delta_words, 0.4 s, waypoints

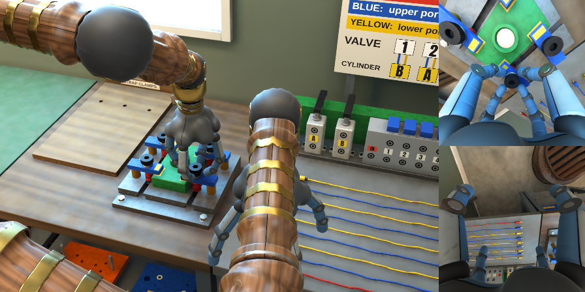R 72 730 658, 0 100 0, -34 0 94, 195, tips 0 -110 179, 109 0 179, 0 109 179, -109 0 179. L -84 843 1010, 0 100 0, 35 0 94, 42, tips 0 31 179, 31 0 178, 0 -31 178, -30 0 178. Base. Camera 952, -2 61 79, 100 3 0

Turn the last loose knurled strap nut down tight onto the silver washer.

R away 1 tipaway 0r500500500 L right 0 tipaway 0 close 9t500495500i496500500m500504500r504500500 B500500500
